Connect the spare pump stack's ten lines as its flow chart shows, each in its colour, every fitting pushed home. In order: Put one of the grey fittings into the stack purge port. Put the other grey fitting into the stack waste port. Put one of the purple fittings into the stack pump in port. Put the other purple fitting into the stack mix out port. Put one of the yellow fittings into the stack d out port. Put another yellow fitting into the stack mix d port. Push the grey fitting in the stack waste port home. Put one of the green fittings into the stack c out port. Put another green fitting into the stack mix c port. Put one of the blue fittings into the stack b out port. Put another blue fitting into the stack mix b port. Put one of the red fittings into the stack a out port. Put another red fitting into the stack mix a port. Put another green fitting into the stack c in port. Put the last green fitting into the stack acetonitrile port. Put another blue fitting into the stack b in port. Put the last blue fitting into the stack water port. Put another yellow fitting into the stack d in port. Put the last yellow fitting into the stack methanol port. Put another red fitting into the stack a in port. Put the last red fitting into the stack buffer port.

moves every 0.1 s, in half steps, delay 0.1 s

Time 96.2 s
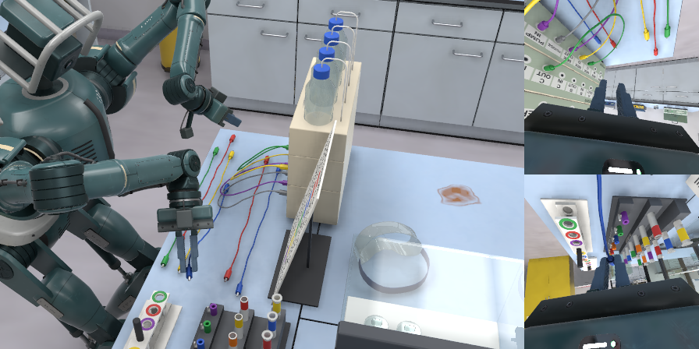C539 R465725450508571430599500512012e418656437 L485714566555571545437500578019e458649616

R521470448497464499500 L479508393e507494389
R521478451497466499500 L480510394e500502393
R518484465500472500500e456526457 L481508400e482492395
R513488480500480500500e471526466 L481508408499498498500e477496401
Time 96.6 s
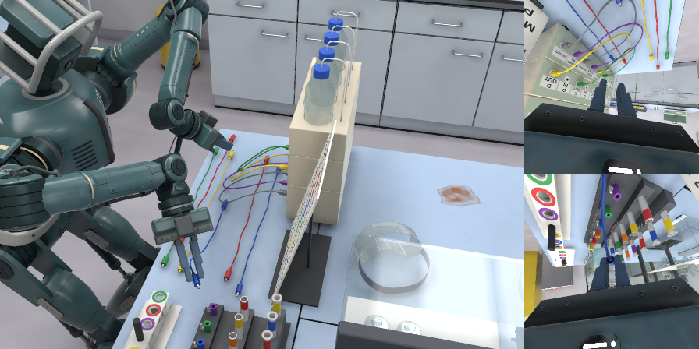C539 R470719439526571434593500537012e405655428 L480715543555571545437499578019e458646590

R510494494500488500500 L483512425499490498500e485512417
R508496505500494500500 L487520447498484501500e493524433
R503498505 L492524472498476501500
L494528490500468500500
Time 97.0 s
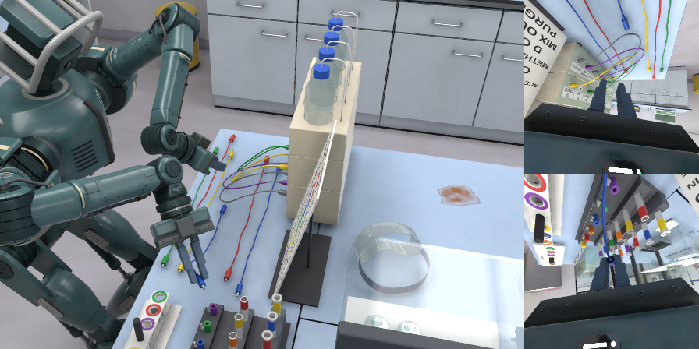C539 R472718438532571437589500545012e401659424 L476719528550571549430500572019e455648571

R498500501500500500500 L494530499500464500500
L495532503500464500500
R500500500 L496532505500464500500
L495532503500462500500
